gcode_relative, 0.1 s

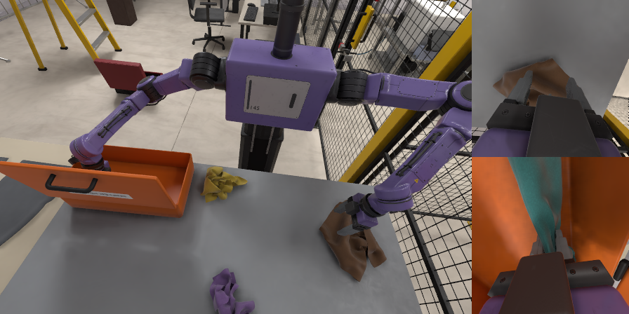R 399 -604 881, 30 1 -96, 95 6 30, 23. L 406 288 953, 0 -26 -97, -100 0 0, 70. Base. Camera 748 -62 1657, -62 -5 -78, -14 99 4

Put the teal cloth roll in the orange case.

T1 G91 G1 X-0.7 Y0.1 Z0.1 A0.1 B0.3 C0.0 S51.8
